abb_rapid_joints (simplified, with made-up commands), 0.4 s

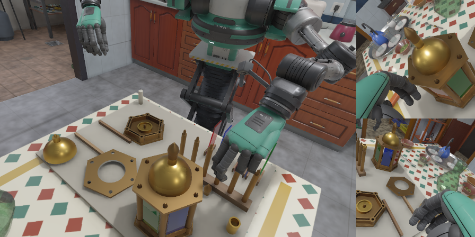R joints 41 99 -34 116 118 -46 -10, 453 -312 245, -2 27 -96, 89 44 10, 30, tips 15 24 124, 21 69 126, 4 69 125, -12 70 122, -28 72 109. L joints 78 37 -59 70 67 -63 0, 683 203 182, 2 1 -100, -90 43 -1, 53, tips 15 -13 125, 24 -81 125, 6 -81 125, -10 -40 66, -21 -39 59. Torso joints 229. Base. Camera 1015 194 515, -75 -28 -60, -41 91 10
T_ROB_R: MoveAbsJ [41.3,99.5,-33.6,116.4,118.2,-45.6,-10.1], v10, fine, tool0;
T_ROB_R: g_MoveTo 30.2;
T_ROB_R: Set_thumb [15.0,24.1,124.1];
T_ROB_R: Set_index [21.0,69.3,125.7];
T_ROB_R: Set_middle [4.1,69.3,125.3];
T_ROB_R: Set_ring [-12.4,70.1,121.7];
T_ROB_R: Set_little [-27.6,72.0,109.3];
T_ROB_L: MoveAbsJ [77.9,37.3,-59.0,69.7,67.3,-63.2,0.0], v10, fine, tool0;
T_ROB_L: g_MoveTo 53.2;
T_ROB_L: Set_thumb [14.5,-12.6,124.5];
T_ROB_L: Set_index [23.7,-80.9,125.2];
T_ROB_L: Set_middle [6.5,-80.6,125.5];
T_ROB_L: Set_ring [-9.7,-40.1,65.9];
T_ROB_L: Set_little [-21.1,-38.7,59.2];
Set_torso [229.0];
Set_base [0.0,0.0,0.0];

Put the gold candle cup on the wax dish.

T_ROB_R: MoveAbsJ [41.3,99.5,-33.6,116.4,118.3,-45.6,-10.2], v10, fine, tool0;
T_ROB_R: g_MoveTo 29.7;
T_ROB_R: Set_thumb [15.1,24.7,124.3];
T_ROB_R: Set_index [21.0,69.4,125.7];
T_ROB_R: Set_middle [4.1,69.2,125.4];
T_ROB_R: Set_ring [-12.4,70.5,121.8];
T_ROB_L: MoveAbsJ [73.6,32.8,-57.2,52.6,69.4,-54.3,-10.3], v300, fine, tool0;
T_ROB_L: g_MoveTo 53.1;
T_ROB_L: Set_thumb [14.7,-12.4,124.5];
T_ROB_L: Set_index [23.7,-80.8,125.3];
T_ROB_L: Set_middle [6.5,-80.1,125.4];
T_ROB_L: Set_ring [-9.8,-40.2,66.1];
T_ROB_L: Set_little [-20.7,-38.8,58.8];
Set_base [0.1,0.0,0.0];
